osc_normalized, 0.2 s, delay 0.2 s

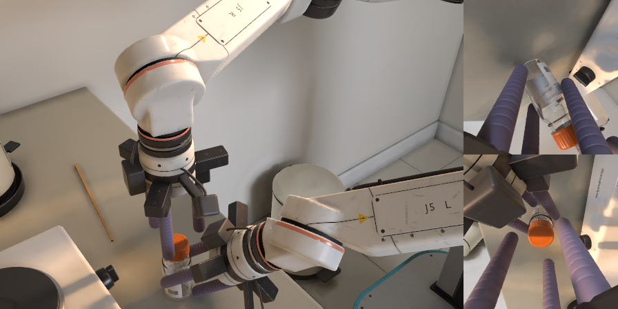R 814 -142 126, 0 0 -100, 70 71 0, 57. L 809 -131 41, 36 -64 -68, 92 14 37, 51. Camera 1068 318 665, -48 -63 -61, -79 61 1

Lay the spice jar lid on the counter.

[0.004, 0.000, -0.044, 0.000, 0.000, 0.000, 0.07, 0.000, 0.001, 0.000, 0.000, 0.000, 0.000, 0.35]
